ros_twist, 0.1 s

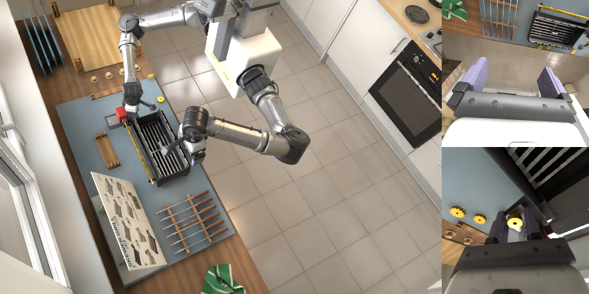R 472 -96 939, 0 0 -100, 54 84 0, 31. L 438 395 1392, 0 0 -100, 0 -100 0, 94. Base. Camera 757 857 2454, -34 -35 -87, -87 46 16

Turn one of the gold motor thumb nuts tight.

right_twist: {linear: {x: -0.003, y: 0.004, z: 0.000}, angular: {x: 0.01, y: 0.01, z: 2.11}}
right_gripper: {position: 0.031}
left_twist: {linear: {x: 0.000, y: 0.000, z: 0.000}, angular: {x: 0.00, y: 0.00, z: 0.00}}
left_gripper: {position: 0.094}
cmd_vel: {linear: {x: 0.000, y: 0.000}, angular: {z: 0.00}}
